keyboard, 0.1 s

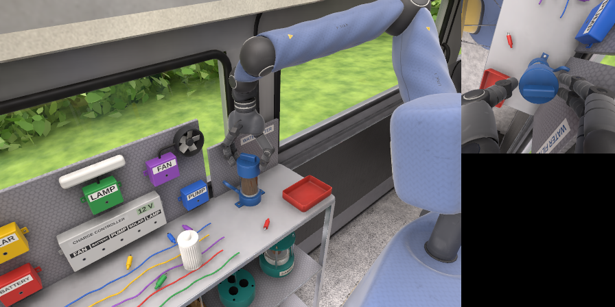R 18 518 761, 1 100 0, -86 1 50, 77, tips 0 -50 177, 15 49 178, -15 49 178. Camera 676, -4 54 84, 100 7 0

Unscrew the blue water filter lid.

> x1
